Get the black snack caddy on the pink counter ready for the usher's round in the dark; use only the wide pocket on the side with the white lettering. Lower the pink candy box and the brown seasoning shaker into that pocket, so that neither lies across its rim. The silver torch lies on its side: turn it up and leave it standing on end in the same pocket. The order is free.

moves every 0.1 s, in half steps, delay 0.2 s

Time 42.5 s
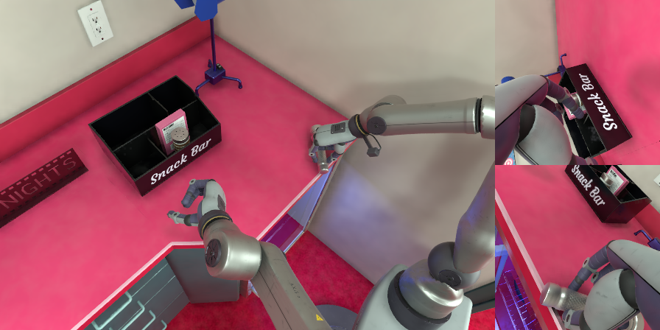C557 R563704393500600501402500522003t516531637i524571638m505531583r489527573 L469667335419550532456485412032t516486637i526412638m506463598r489469588

R474460517490528502500
R472454522488530503500m500501498
R473454528486532503500
R477454533486534503500
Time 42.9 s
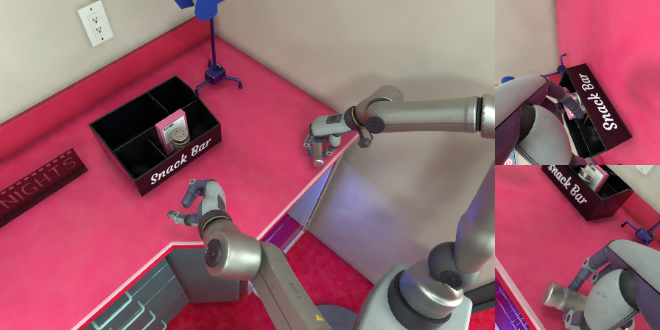C557 R558696396498600493408501540003t515531637i524571638m506531580r489528570 L469667335419550532456485412032t516486637i526412638m506463598r489469588

R483458537487534505500
R488458539488534507500
R494464537490530506500
R498474531493522505500
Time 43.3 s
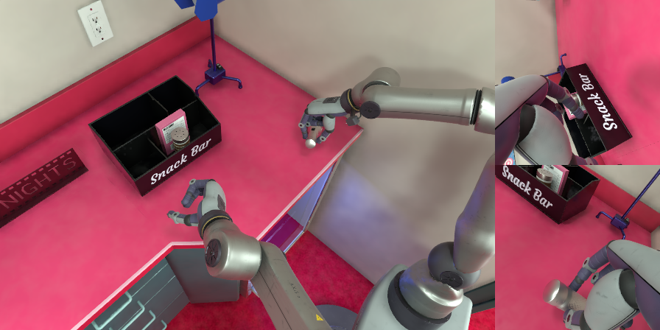C557 R553685404490598483423503564003t515532636i524571638m506532579r489528570 L469667335419550532456485412032t516486637i526412638m505463598r489469588

R499484520494514502500
R501494508
hold
R500500500
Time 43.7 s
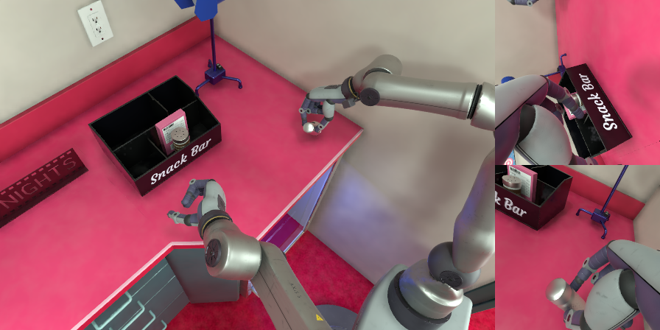C557 R553682408487597480429505570002t515532636i524571638m506532579r489528570 L469667335419550532456485412032t516486637i526412638m506463598r489469588

hold
R501498502499502503500t505524492i498475490m500500501r500500501
R500494506497504503500t507537484i497463481
R504490516491510506500t507538483i497462480
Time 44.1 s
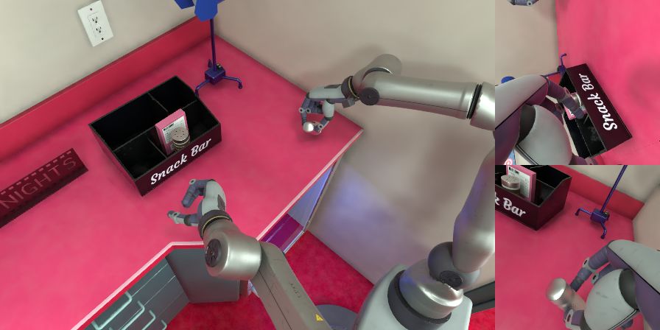C557 R553682408486597480429504571002t515533636i524570638m505532579r489528570 L469667335419550532456485412032t516486637i526412638m506463598r489469588

R507488523483516511500t508539483m500500499
R508484529481518516500t510538483r500500499
R505480528482520518500
R490478523481518516500
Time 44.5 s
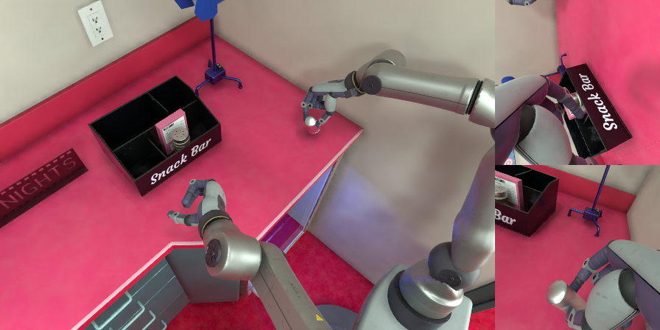C557 R554679412476593472436506577000t512534636i524569637m506532579r489528571 L469667335419550532456485412032t516486637i526412638m506463598r489469588

R466472516484516515500
R442468506486514514500
R426460498489512515500
R416460495491510515500t513538483i497462479
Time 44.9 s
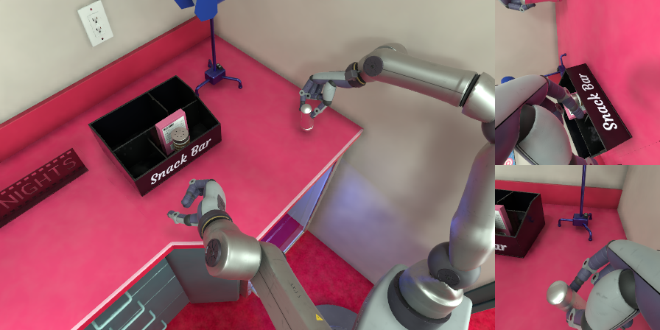C557 R547673415461585465445509583000t512534636i524569638m506532579r489528570 L469667335419550532456485412032t516486637i526412638m506463598r489469588

R415458492491510515500
R415460492491512515500
R413460492490512517500
R411462493490512517500
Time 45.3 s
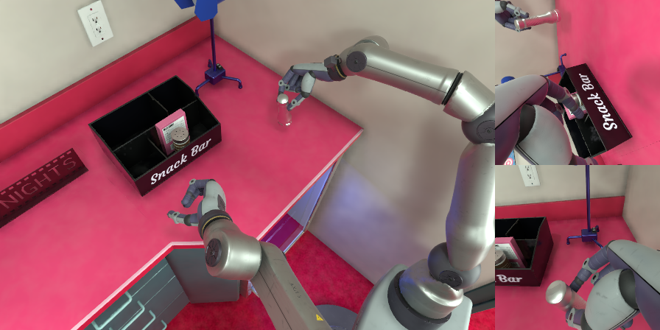C557 R528664414449577462451510586000t513534636i524569638m505532579r489528570 L469667335419550532456485412032t516486637i526412638m506463598r489469588

R412462495489512515500
R412460490489512515500
R415458487488510518500
R416456485488510518500
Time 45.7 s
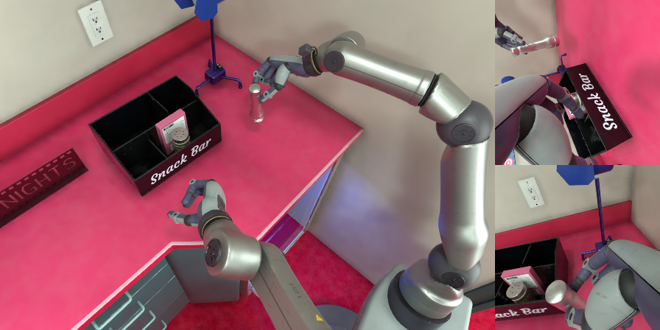C557 R508655412438567461457512589000t513534636i524569638m506532579r489528570 L469667335419550532456485412032t516486637i526412638m506463598r489469588

R416458485490512517500t513538482m500500499
R418468490492512516500
R420482500492514516500
R428500510493514514500
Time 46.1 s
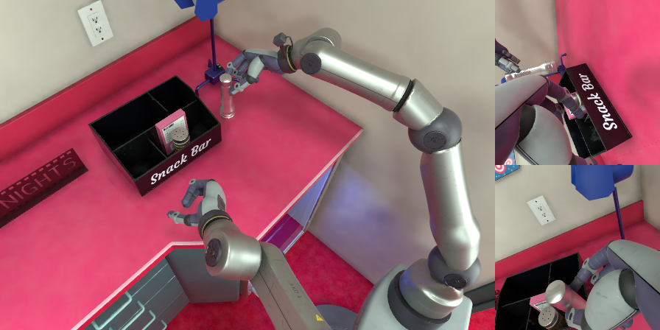C557 R490646410427556461462515592000t514534636i524569638m505532578r489528570 L469667335419550532456485412032t516486637i526412638m506463598r489469588

R446510516494510511500
R464516517496508506500
R481510512
R491504506501502502500t513538483
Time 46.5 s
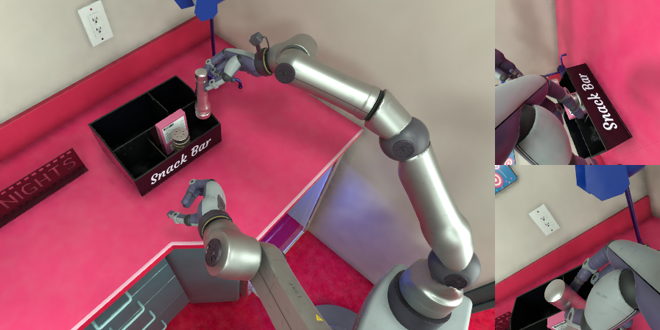C557 R477647412420548464469517593000t514534636i524569638m505532578r489528570 L469667335419550532456485412032t516486637i526412638m505463598r489469588

R497502503499502503500
hold
hold
hold
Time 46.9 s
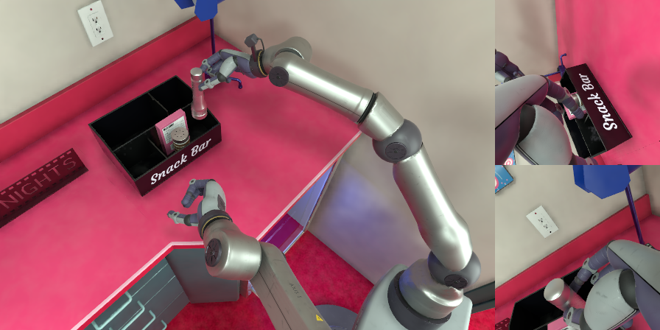C557 R476648413419547465470517594001t517533636i524569638m505532578r489528570 L469667335419550532456485412032t516486637i526412638m506463598r489469588

R504504500502500499500
R506510500
R507516501504500500500
R510524503506500500500
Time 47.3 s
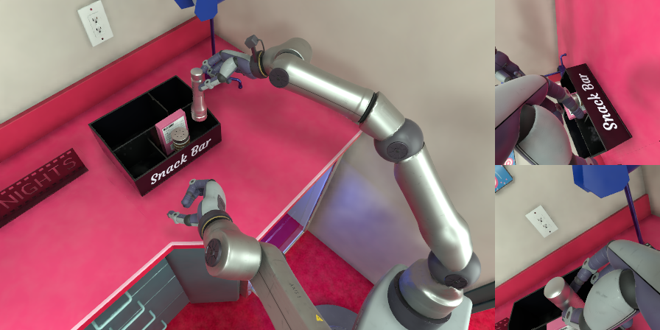C557 R476649413419548466470516594001t517533636i524569638m506532578r489528570 L469667335419550532456485412032t516486637i526412638m506463598r489469588

R507532501504500498500
R501538502499500498500
R498546501498500496500
R499550503498500494500
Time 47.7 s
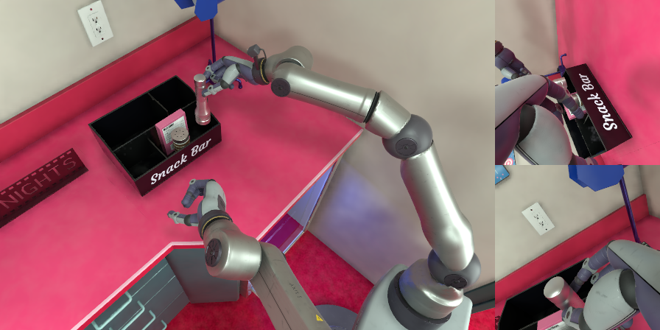C557 R477656414420549467470514594001t518533636i524569638m506532578r489528570 L469668335419550532456485412032t516486637i526412638m505463598r489469588

R497552503
R495554504498500496500
R496548502498500496500
R496542502497500497500t508539482
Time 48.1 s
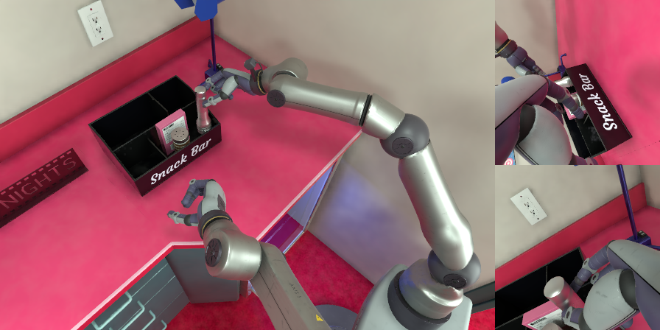C557 R477669414421552466470516594001t518533636i524569638m505532578r489528570 L469667335419550532456485412032t516486637i526412638m506463598r489469588

R499530503
R499518503499500498500
R500506500
R500502500
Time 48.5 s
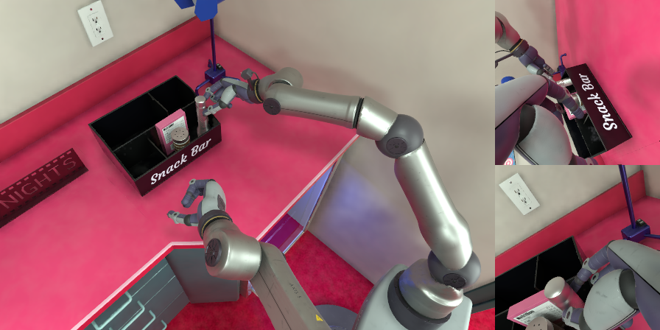C557 R476675415422552465470518594001t517533636i524569638m506532578r489528570 L469667335419550532456485412032t516486637i526412638m505463598r489469588

hold
hold
R500502500
R500506500
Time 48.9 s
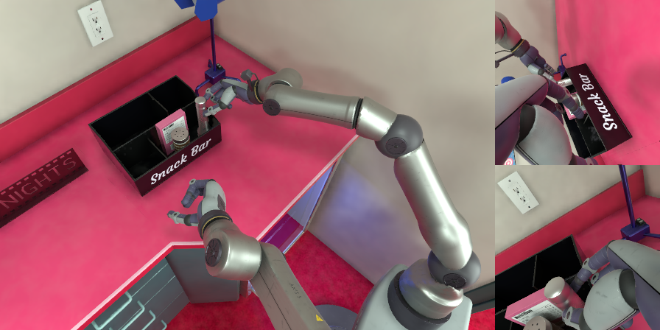C557 R476675415422553465470518594001t517533636i524569638m506532578r489528570 L469667335419550532456485412032t516486637i526412638m506463598r489469588

R502510499
R502510499
R500510500
R500510500
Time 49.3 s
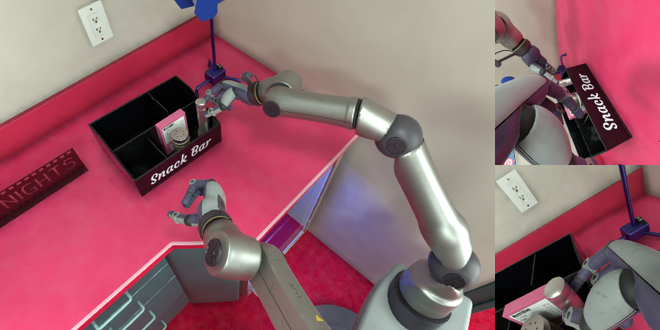C557 R476677415422553465470518594001t517533636i524569638m505532578r489528570 L469667335419550532456485412032t516486637i526412638m505463598r489469588

R500508500
R500498500
hold
hold
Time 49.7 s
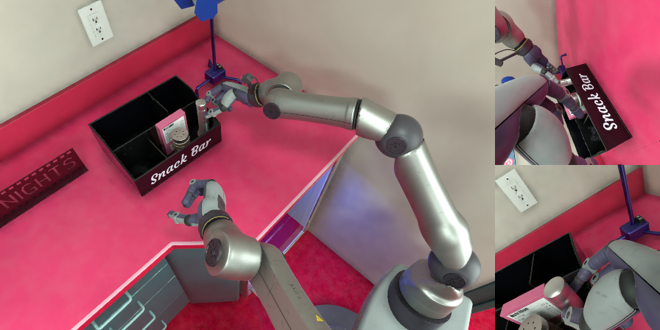C557 R476677415422552466471518594001t517533636i524569638m506532578r489528570 L469667335419550532456485412032t516486637i526412638m506463598r489469588

hold
Rt507539482
hold
R500500500t504521494i498479492
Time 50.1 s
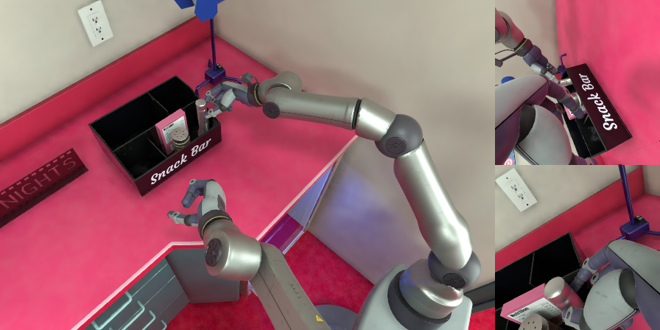C557 R476677415422553465470518594001t516533636i524569638m505532578r489528570 L469667335419550532456485412032t516486637i526412638m505463598r489469588

Rt501500500i500501500
Rt502499500
Rt501499500i500502500
Rt501499500i500501500
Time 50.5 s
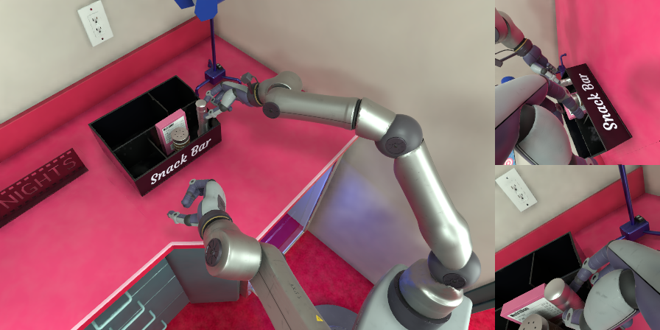C557 R476677415422552465470518594004t516531637i524572638m505532578r489528570 L469667335419550532456485412032t516486637i526412638m506463598r489469588

Rt501498500i500502500
Rt501491500i501508500m500501508r500500507
Rm500502510r500501510
Rt500495500i500504500m500502510r500501510
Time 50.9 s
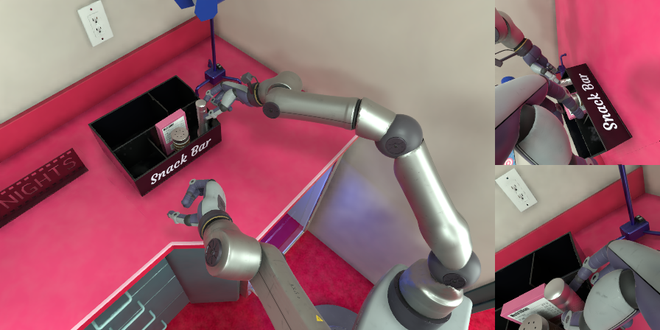C557 R476677415422552465470518594009t517528637i525575638m505532580r489528572 L469667335419550532456485412032t516486637i526412638m505463598r489469588

Rt499500500m500503510r500502510
Rt500501500i500499500m500503509r500502508
Rt500501500m500502508
Rr500501503
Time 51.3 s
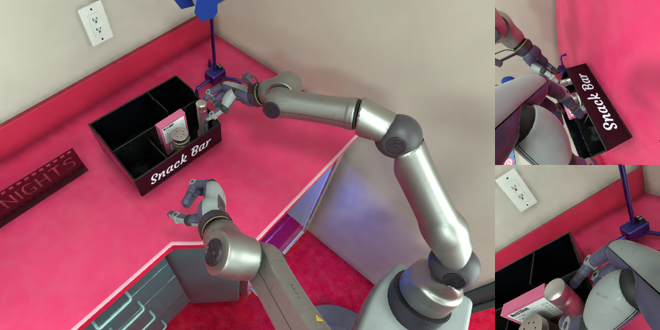C557 R476677415422552465470518594018t517523637i525579638m505536595r489530586 L469667335419550532456485412032t516486637i526412638m505463598r489469588

hold
hold
R505498502t500494500i501506500
R510494504t500488500i501512500
R522484511t500484500i502516500
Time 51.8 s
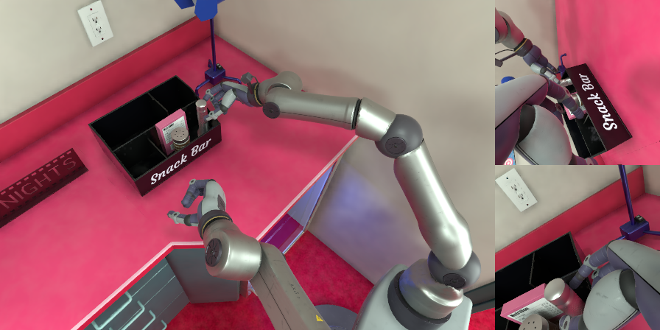C557 R477677415422552465470518594019t517522637i525580638m505536598r489531588 L469667335419550532456485412032t516486637i526412638m505463598r489469588

R533476517t500482500i502517500
R548472523500502500500t500482500i502517500
R560472532499504498500t500483499i501517500
R572478540498506496500t500486499i501511500
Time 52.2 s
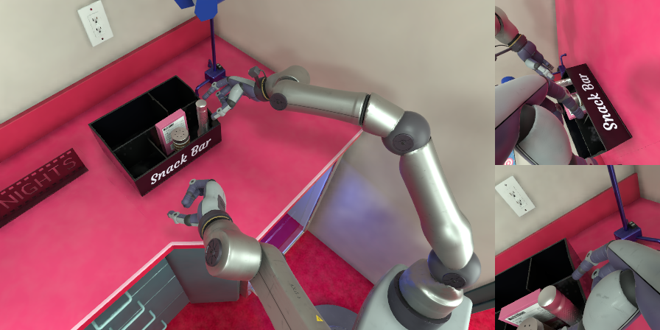C557 R484673418422552466471518594051t516501637i527601638m505536598r489531588 L469668335419550532456485412032t516486637i526412638m506463598r489469588

R579488546498508496500i501507499
R584496548497510497500
R585502550496512495500
R581502545498512494500
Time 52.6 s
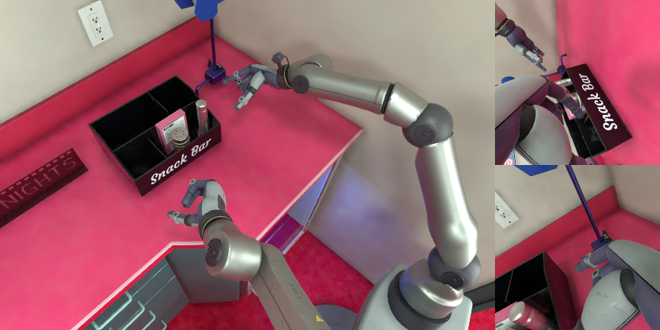C557 R501670428421553470477520595071t516488635i528613638m505536598r489531588 L469668335419550532456485412032t516486637i526412638m505463598r489469588

R572502540498512496500
R554502528498510496500
R535504518
R516500508
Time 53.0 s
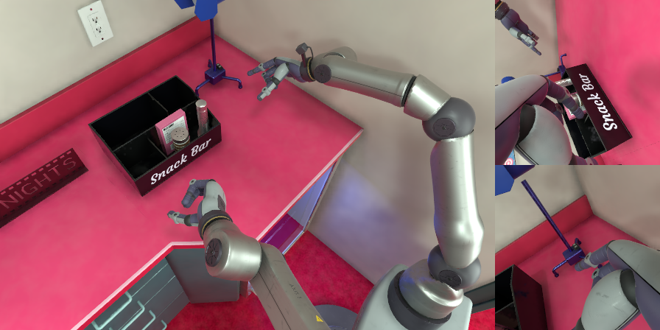C557 R516670436420555476486522597071t516487635i528614638m505536598r489531588 L469668335419550532456485412032t516486637i526412638m506463598r489469588

hold
hold
hold
hold
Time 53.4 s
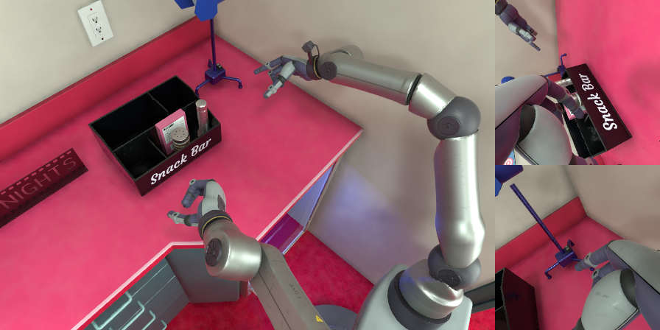C557 R518671437420556476487522597071t516487635i528614638m505536598r489531588 L469667335419550532456485412032t516486637i526412638m505463598r489469588

hold
R500500500500502500500
hold
hold
hold
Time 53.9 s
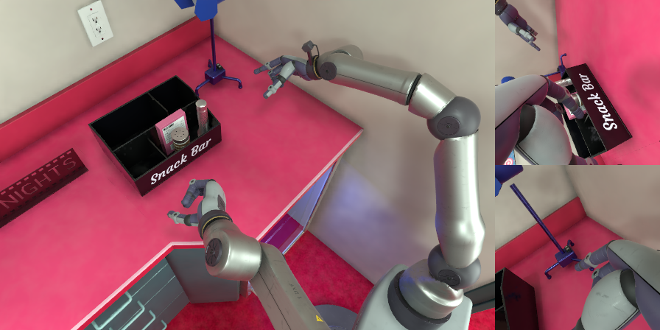C557 R518670437420556477487522597071t516487635i528614638m505536598r489531588 L469667335419550532456485412032t516486637i526412638m506463598r489469588

hold
hold
hold
hold
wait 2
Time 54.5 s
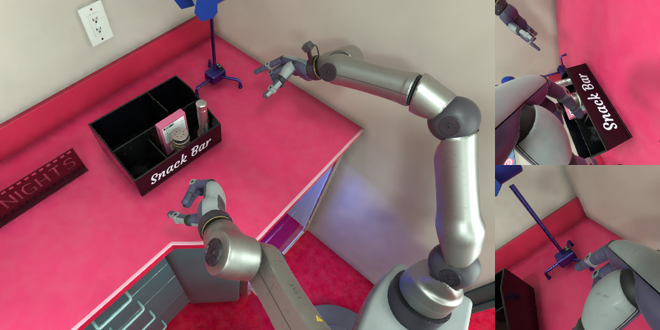C557 R518670437420556477488522597071t516487635i528614638m506536598r489531588 L469667335419550532456485412032t516486637i526412638m506463598r489469588

hold
hold
hold
hold
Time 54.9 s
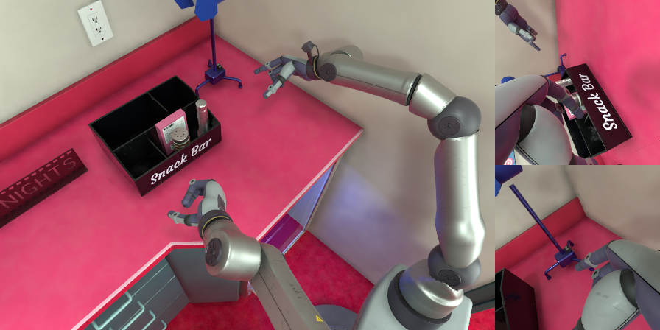C557 R518671437420556477488522597071t516487635i528614638m505536598r489531588 L469667335419550532456485412032t516486637i526412638m506463598r489469588

done
